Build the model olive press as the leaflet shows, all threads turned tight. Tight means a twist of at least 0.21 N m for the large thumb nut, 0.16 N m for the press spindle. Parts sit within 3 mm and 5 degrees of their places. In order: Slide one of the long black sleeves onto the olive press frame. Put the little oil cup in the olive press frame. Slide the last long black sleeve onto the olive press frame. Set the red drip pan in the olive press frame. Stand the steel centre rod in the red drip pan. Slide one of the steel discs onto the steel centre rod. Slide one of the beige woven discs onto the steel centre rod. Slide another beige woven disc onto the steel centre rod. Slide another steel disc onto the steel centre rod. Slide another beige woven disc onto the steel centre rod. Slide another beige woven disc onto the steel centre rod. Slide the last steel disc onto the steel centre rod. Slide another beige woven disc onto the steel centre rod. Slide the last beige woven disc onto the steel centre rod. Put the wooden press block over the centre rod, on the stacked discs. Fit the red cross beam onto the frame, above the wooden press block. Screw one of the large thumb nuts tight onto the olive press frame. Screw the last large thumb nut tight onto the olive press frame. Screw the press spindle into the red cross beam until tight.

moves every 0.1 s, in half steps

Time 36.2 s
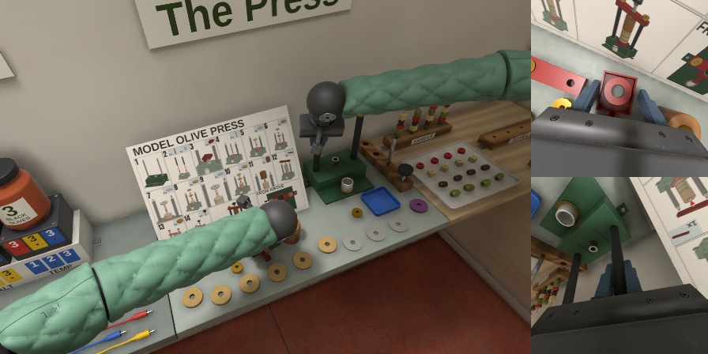C543 R529644437500589546400500501018e653576391 L484679378472587541582500557068e413596270

hold
hold
R503496500503500500512 L503496498500500500480
hold
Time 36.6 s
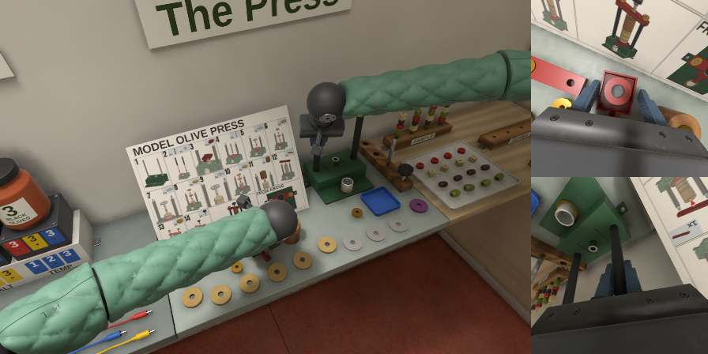C543 R529644437500588547400500501018e653576391 L484679378472587541582500557065e413596270

hold
hold
R502494496 L503494500
R503482490 L503480500
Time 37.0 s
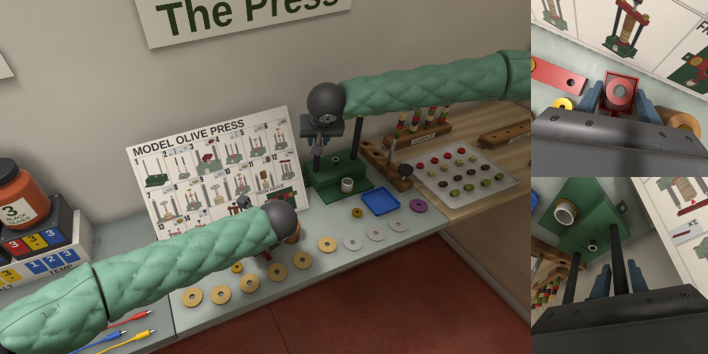C543 R529644437500588548400500501030e653575391 L484679378472587541582500557058e413596270

R503464480 L506460501
R504432462 L515424506
R507404450500502500500 L528398517501502502500e522456519
R523384445496508501500 L555394536501504502500e541446547
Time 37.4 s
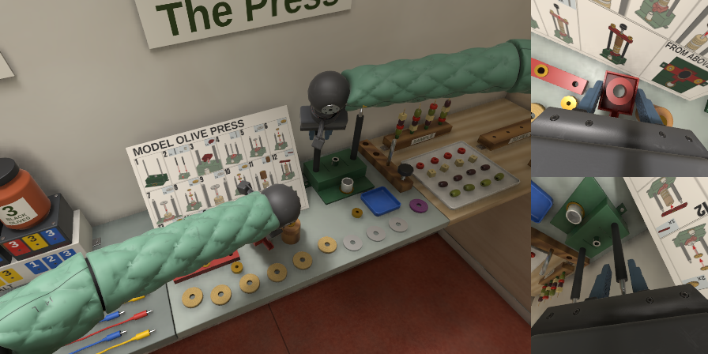C543 R529632431500588548400500501030e655569388 L487666380472587541583500556058e415590270

R547388452490514500500 L581412554500506500500e555454576
R586418480481526502500 L602446571500506500500e567474602
R616454510475538504500 L610476579500508500500e575488612
R631494534474544505500 L616500583500508500500e583498616
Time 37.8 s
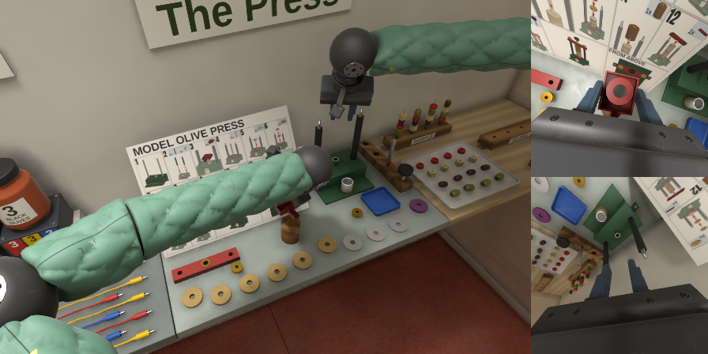C543 R544615426506593537402499518030e666564383 L505654393474587542585500552058e428581288

R627516545475542507500e574538502 L613504580501508502500e583504610
R625526549474542509500e575546503 L614506577503508500500e588510606
R622524548476542511500e577550502 L614508577502508499500e591516604
R619526548477540513500e573552500 L612508575502508499500e594520597
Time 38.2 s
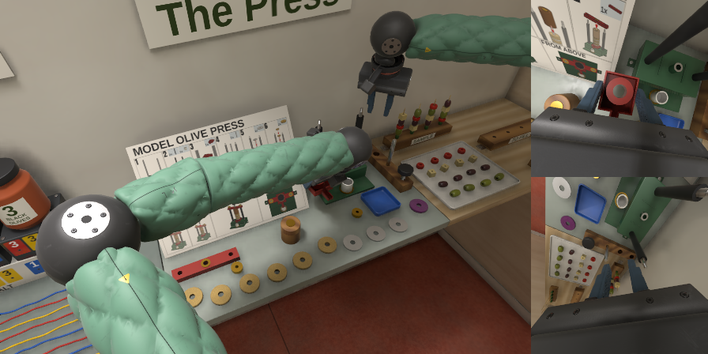C543 R570619436508598517412499547030e684571383 L529656411476587543588500548058e446581309

R611524547480540513500e566550498 L605506579503508500500e596524590
R596522540484536512500e556546498 L583502590503508500500e590528580
R575516533487528510500e540538500 L553494600502508499500e578532566
R549510521490518507500e521526501 L511490594502508499500e551532547
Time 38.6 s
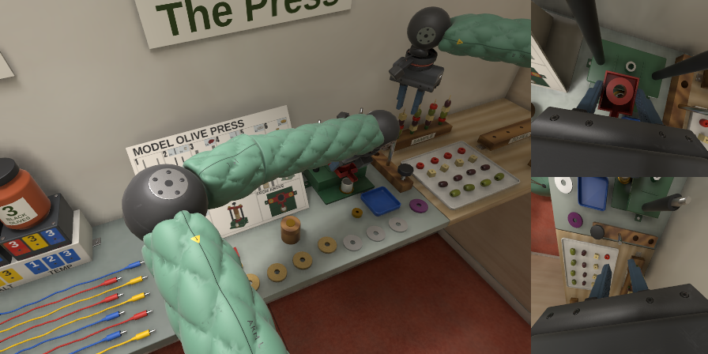C543 R591625446502600503426499567030e699579380 L547657430478587545590501543058e463584324

R527504509495512504500 L481492574502506499500e527532529
R510498500 L474500545
L482510519
L492510503
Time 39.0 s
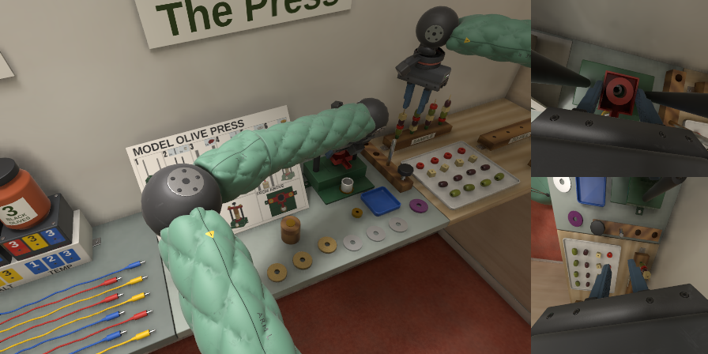C543 R594626447501600501430500571030e702581380 L544658441480587546591500540058e466587328

R502496499 L497502500
hold
hold
hold
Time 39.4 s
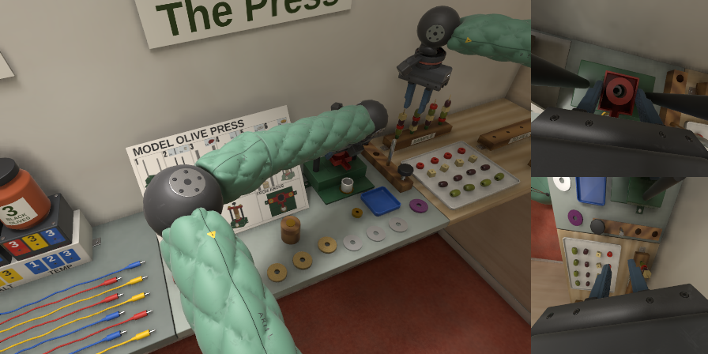C543 R595626448501600501430500571030e702581380 L544659441480587546591500540058e466588328

hold
R496496495 L496496495
R494496495 L495494494
R492496496 L495494494
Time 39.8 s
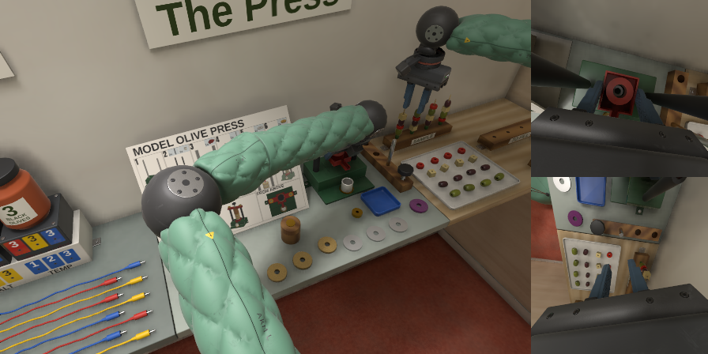C543 R594626447501600501430500571030e702581380 L543659441480587546591500541058e466588328

hold
hold
R499496496 L498496497
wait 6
L500502497
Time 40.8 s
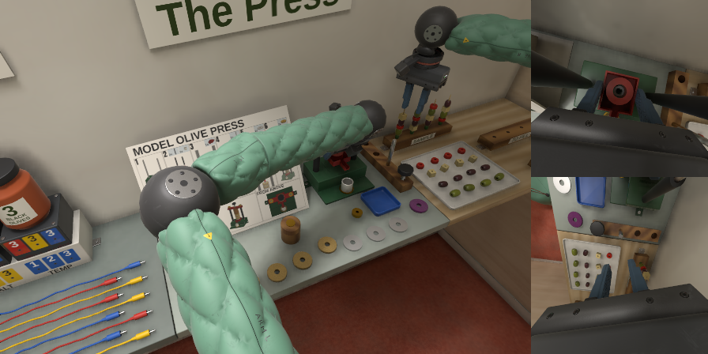C543 R594626447501600501430500571030e701581380 L543658441480587546591500541058e465588327

L500508497
L500510497
L499506498
L500502497
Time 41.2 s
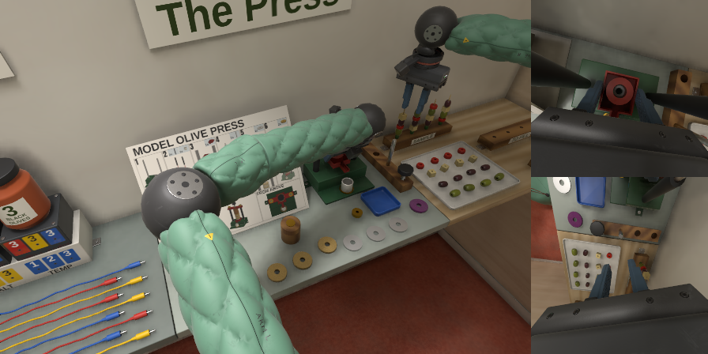C543 R594626447501600501430500571030e701581380 L543661441480587546591500541058e465589328

L502500496
L501498494
L496500495
hold
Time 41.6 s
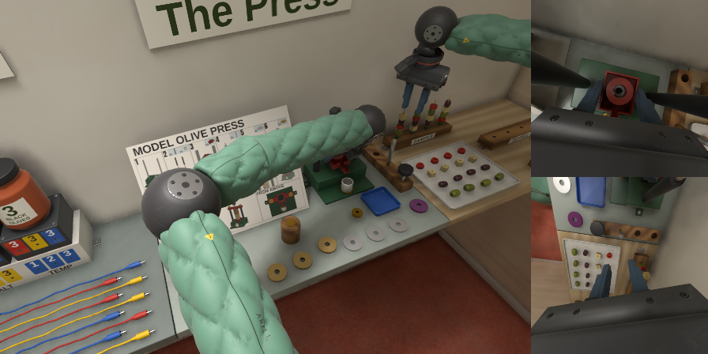C543 R594626447501600501430500571030e701581380 L543661441480586546591500540058e465589328

L498498497
L499498498
L499500498
hold
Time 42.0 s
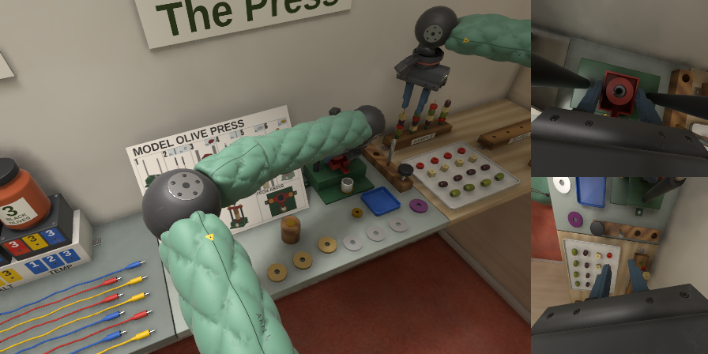C543 R594626447501600501430500571030e701581380 L543662441480587546591500540058e465590328

hold
L499496496
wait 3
L500496497
hold
hold
L500496497
hold
hold
L499504496
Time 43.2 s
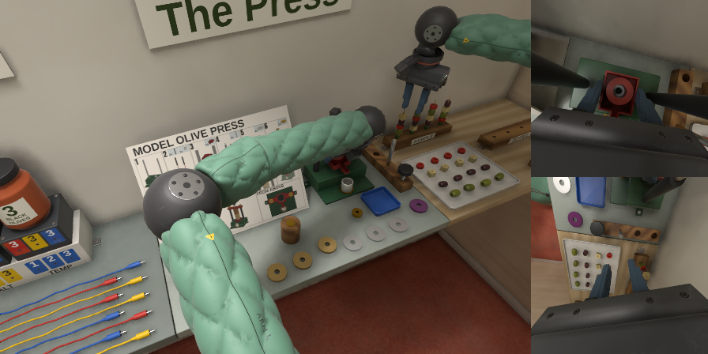C543 R594626447501600501430500571030e701581380 L544662441480587546591500541058e466590328

L499514496
L499518496
L499514496
L499506496
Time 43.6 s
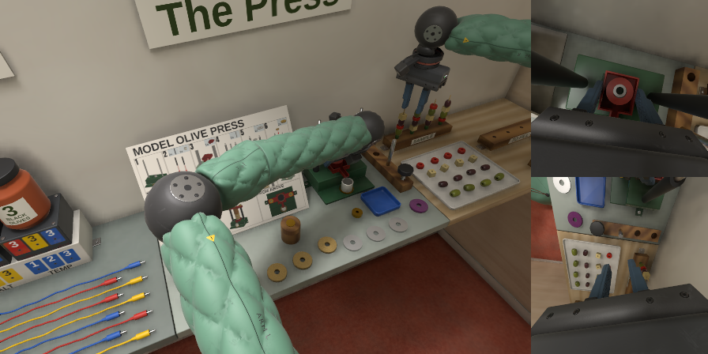C543 R594626447501600501430500571030e701581380 L543666441480586546591500541058e465592329

hold
hold
L499498496500500500510
L499498496500500500509
hold
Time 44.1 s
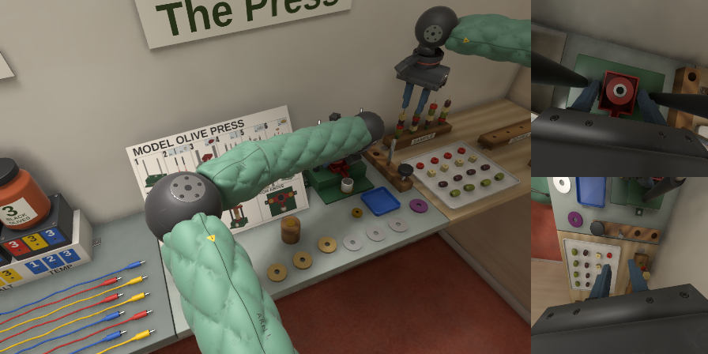C543 R594626447501600501430500571030e701581380 L544666441479587546591500541068e465592329

hold
R496502495 L501490494e509502506
R490512493498500501500 L505478486
R479528489 L509456468500504500500
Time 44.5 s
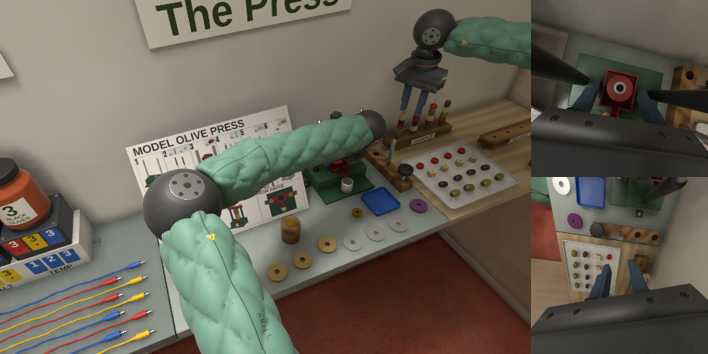C543 R592628447500600500430500571030e701581380 L544664439480587546592500540067e466590328

R467546483 L513436448500508500500
R464556482 L515428424500516500500
R471554485 L518438401500528500500e455472457
R482546489e482520516 L515462384500542500500e437484447
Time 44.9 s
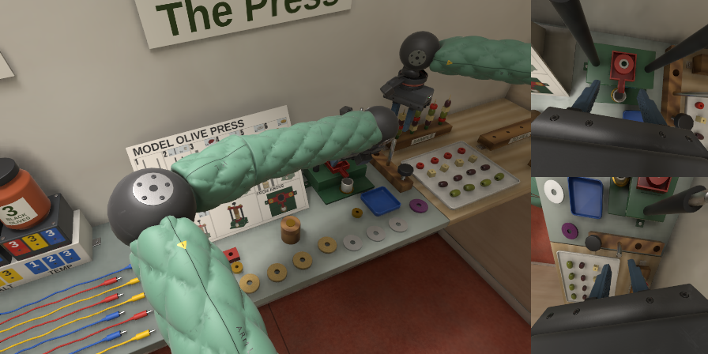C543 R586639444500600500430500571030e698585383 L548651423487586549597500526067e458583320

R491532492500500503500e486516511 L510492374500552500500e421506442
R498514497 L505520374499556498500e415530441
R499506498500500500500 L500540377497560500500e417546443
L498548381498562501500e422552444
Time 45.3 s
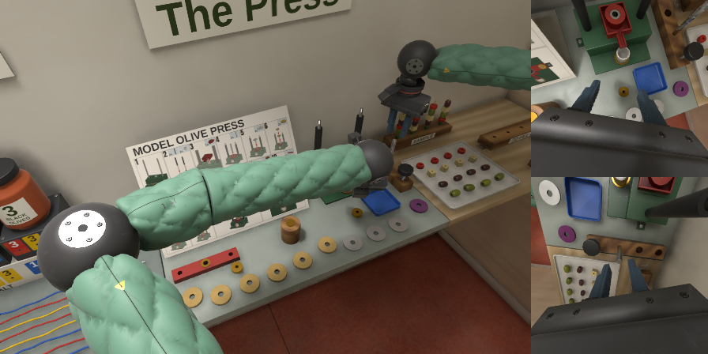C543 R586643444500600500430500571030e698586383 L549656397507586550599501485067e441585306

L497550384500560500500e429552443
L499550396499552498500
L500544420499540498500
L500542447499526498500
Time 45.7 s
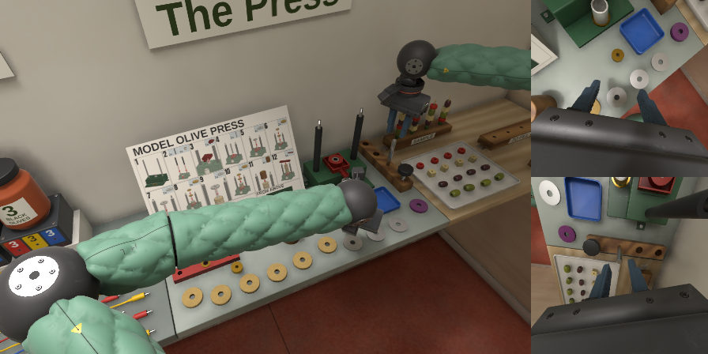C543 R586643444500600500430500571030e698586383 L549666378524586545588500453067e429593295

L501534474
L500520493498504501500
hold
L499500496500500500500
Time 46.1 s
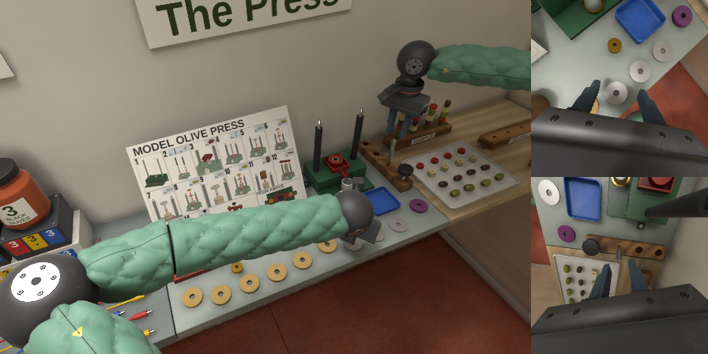C543 R586643444500600500430500571030e698586383 L549670377524587543587500450067e427596295

L499496496
hold
hold
L499498498
R502498499 L500498500
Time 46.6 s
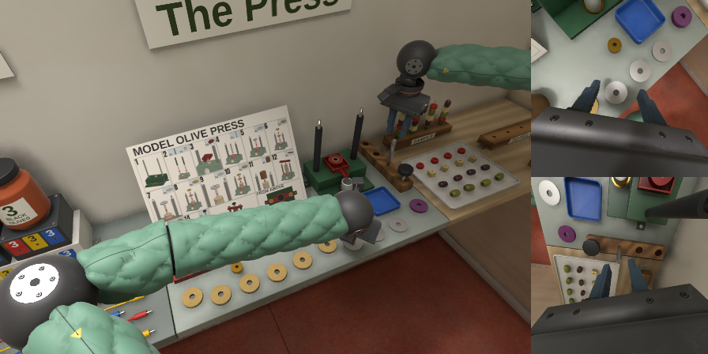C543 R586643444500600500430500571030e698586383 L549670377525587544587500451067e427596294

hold
hold
R500496497
hold
R500498497
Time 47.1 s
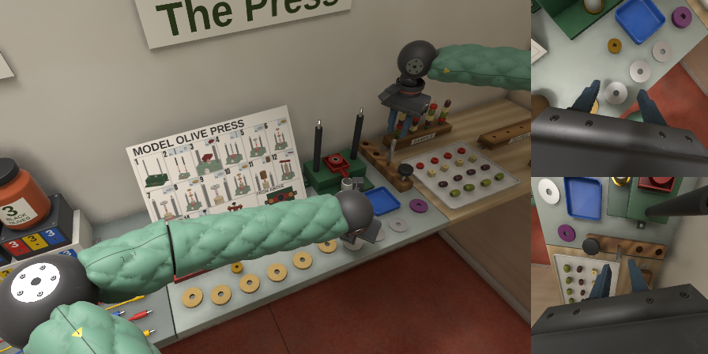C543 R586643444500600500430500571030e698586383 L549670377525587544587500451067e427596295

R499508496
R499522496
R499540496
R500550497
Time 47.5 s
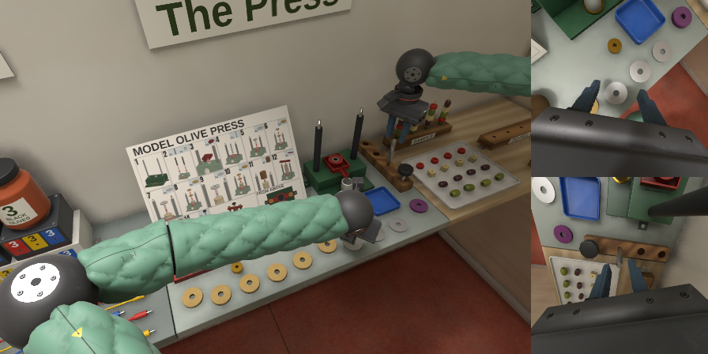C543 R586650444500600500430500571030e699589384 L549670377525587544587500451067e427596295

R500542497
R499524496
R499508496
hold
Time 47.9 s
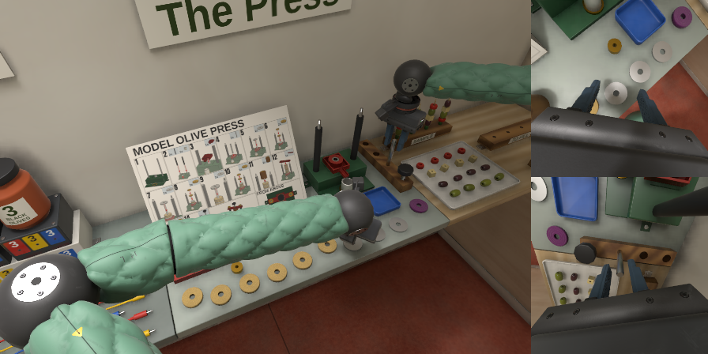C543 R586655444500600500430500571030e699592385 L549670377525587544587500451067e427596295

hold
hold
R500496497500500500470 L499498498500500500492
hold
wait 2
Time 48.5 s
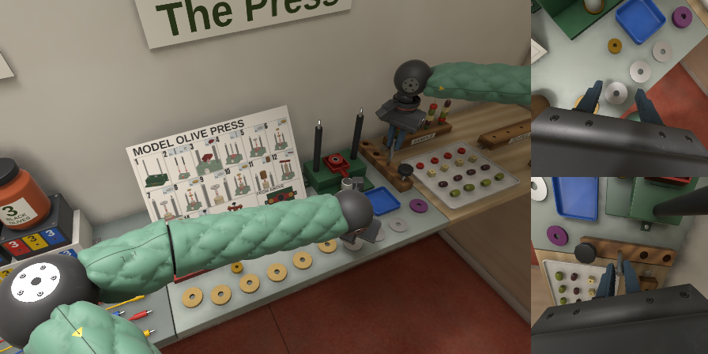C543 R586655444500600500430500571012e699592385 L549670377525587544587500451059e427596295

hold
hold
R499488498 L499504496
R499476498e484490505 L499512496
R498450497 L496526495
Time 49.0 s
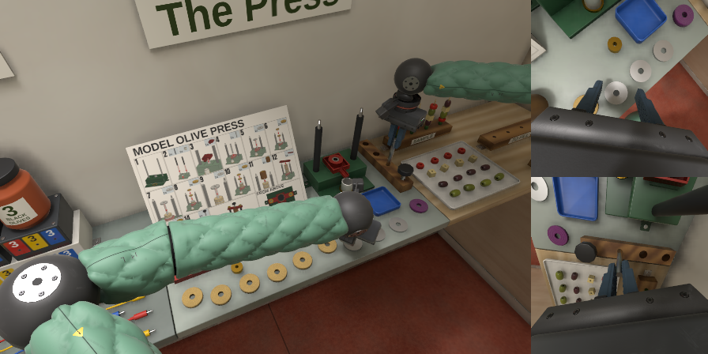C543 R586653444499600500430500571011e699591384 L549671377525587543587500451059e427597295

R495420494 L496536495
R479406486 L496538495
R453402475e450460507 L499528496
R425428461e432462514 L499512498
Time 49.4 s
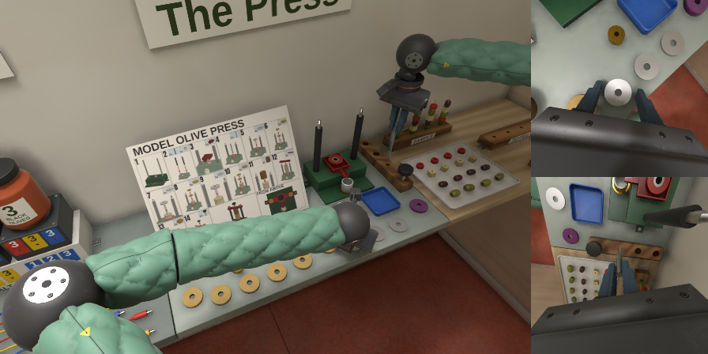C543 R582637442499600500430500571011e696584384 L549679377525587543587500451059e426602296

R403460451e419474522 L499504498
R391494445e409486526
R389510446e407490526 Le504500505
R395508467e402496526
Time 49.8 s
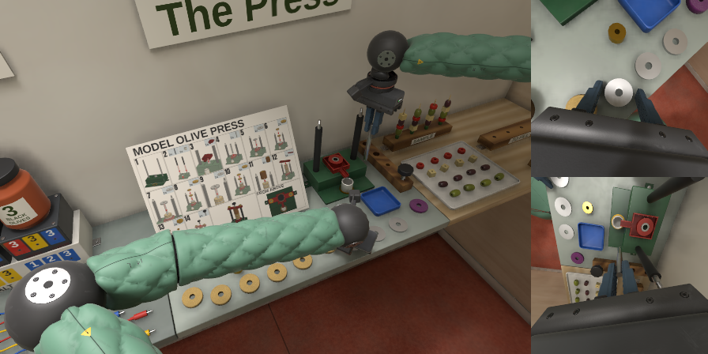C543 R561633431500600500430500571011e680578387 L548680377525587544587500451059e427602296

R409498509e399502526
R429492542e405510524
R451494555e422514519
R474502545
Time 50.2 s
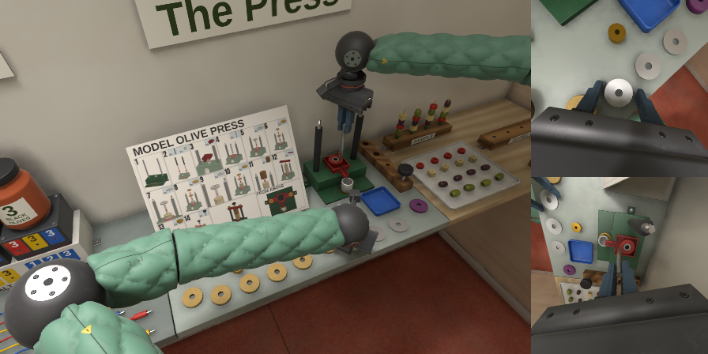C543 R545633437500600499430501571011e664577390 L549680377525587544587500451059e427602296

R491510524
R499510506
hold
hold
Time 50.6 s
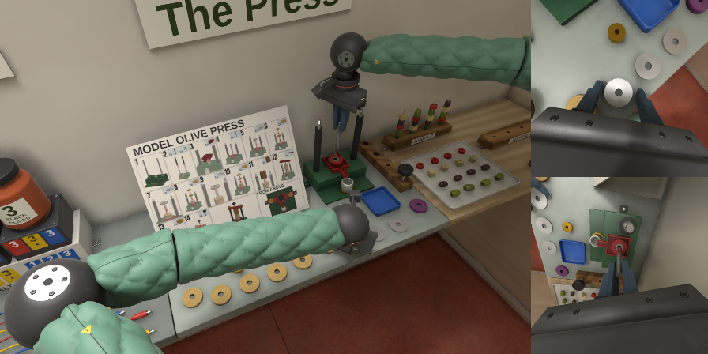C543 R544635441500600500430500571011e662579391 L549680377525587544587500451059e427601296

hold
hold
hold
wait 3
R500502497
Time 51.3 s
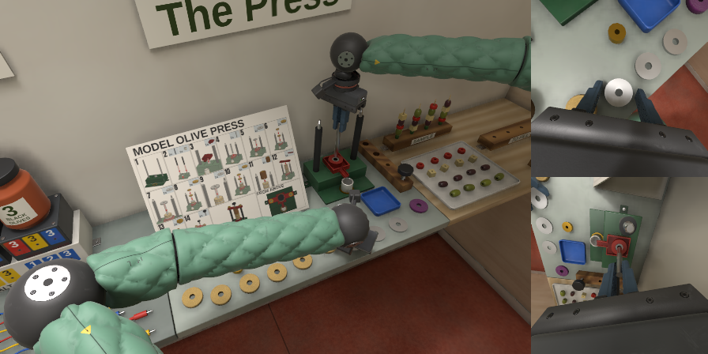C543 R544635441500600500430500571011e662579391 L549680377525587544587500451059e427601296

R500508497
R500514497
R500516497
R500518497
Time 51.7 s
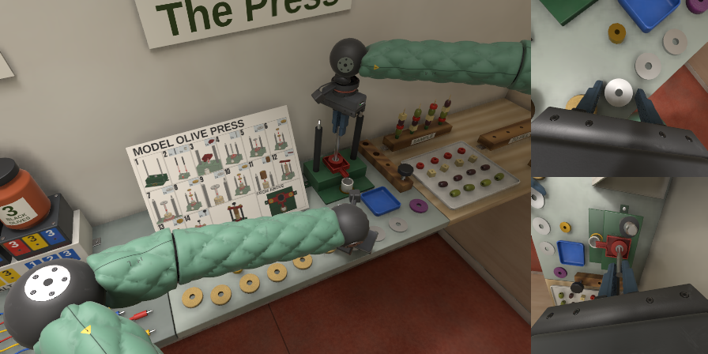C543 R544639441500600500430500571011e662580392 L549680377525587544587500451059e427601296

R500518497
R500516497
R500512497
R500506497
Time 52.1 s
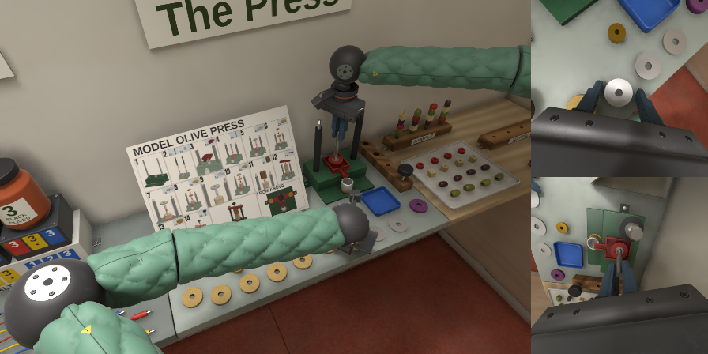C543 R544643441500600500430500571011e662582392 L549680377525587544587500451059e427601296

hold
hold
R500498497500500500540 L500496497500500500482
R502498499500500500540
R502498499500500500540
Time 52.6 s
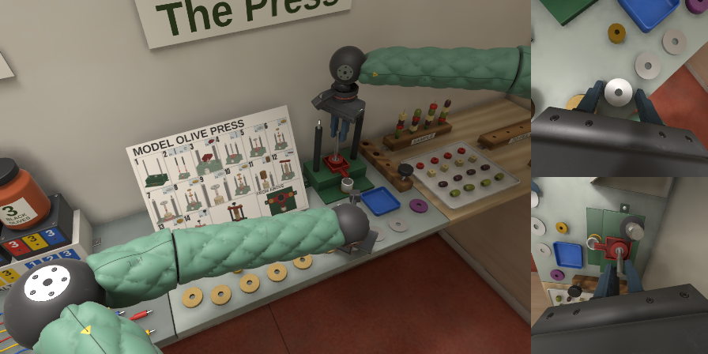C543 R544643441500600500430500571032e662582392 L549679377525587544587500451048e427601296

R500498497500500500536
hold
hold
R500494497 L500498497500500500495
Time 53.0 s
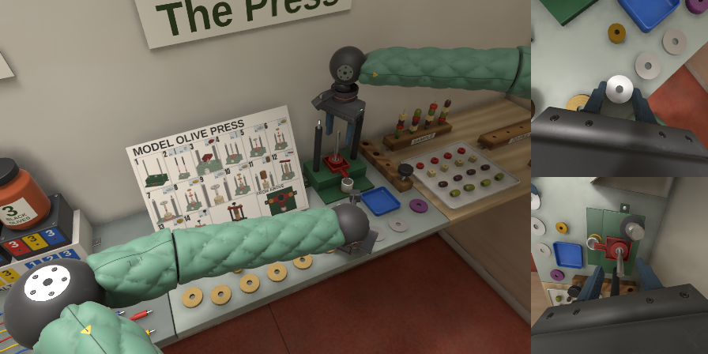C543 R544643441500600500430500571057e662583392 L549679377525587543587500451045e427601296

R500482497
R504466495500504500500
R513444480497516502500e502482493
R527430462493532508500e530480487
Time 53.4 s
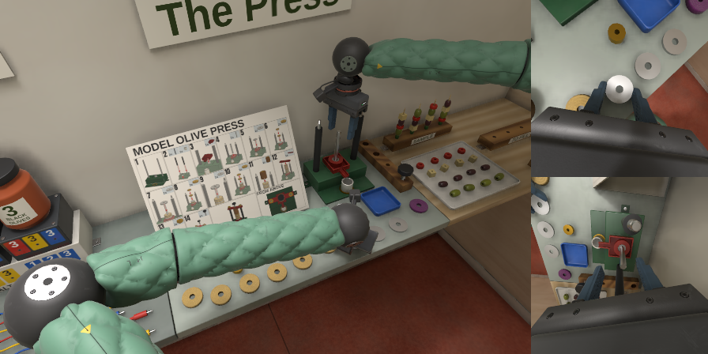C543 R546636438498600498435500576057e664580391 L549679377525587543587500451045e427601296

R544454436490556517500e572492483
R560498417488574524500e607512479 L502498499
R568530411491582527500e627524472
R568542414493582528500e626532467 L501496502500498500500
